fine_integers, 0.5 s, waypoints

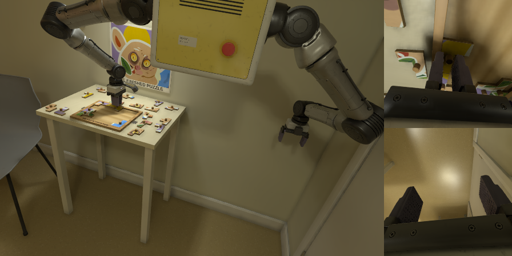R 325 -442 807, 0 0 -100, 0 -100 0, 94. L 325 473 800, 0 0 -100, -100 8 0, 17. Base. Camera -719 -86 1340, 87 11 -49, 21 -97 14
32490,-44230,80719,31404,15,4,9400,32487,47337,80028,21261,-23117,63,1742,0,0,0

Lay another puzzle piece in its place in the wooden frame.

32510,-44189,80720,31404,15,4,9400,39049,40579,82273,25591,-18258,22,2242,2,3,-1
